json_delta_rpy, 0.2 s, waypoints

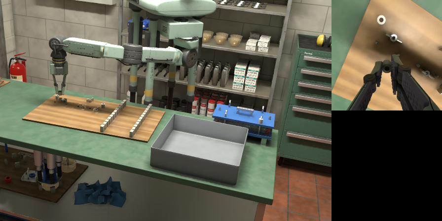R 115 -644 93, 0 -1 -100, 19 98 -1, 15. Base. Camera 1988 -1041 870, -80 43 -42, 45 89 7

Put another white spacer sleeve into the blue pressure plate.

{"arm": {"position": {"x": 65.9, "y": 101.6, "z": 47.4}, "rotation": {"roll": 0.2, "pitch": 0.1, "yaw": 10.9}, "grip": 0.10}, "base": {"forward": -0.1, "left": -0.2, "turn_left": 0.0}}
